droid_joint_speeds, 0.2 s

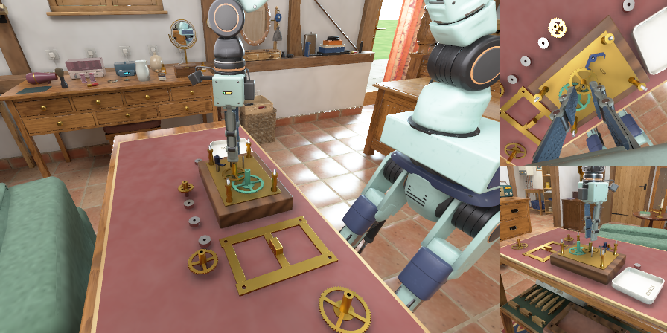R joints 13 32 -5 98 3 50 5, 518 -145 136, 0 0 -100, -40 -92 0, 26. Torso joints 374. Base. Camera 673 398 428, -29 -81 -52, -94 35 -1

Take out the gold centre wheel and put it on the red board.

[-0.01, 0.06, -0.01, 0.01, 0.02, -0.07, 0.07, 0.81, 0.000, 0.000, 0.000, 0.00]
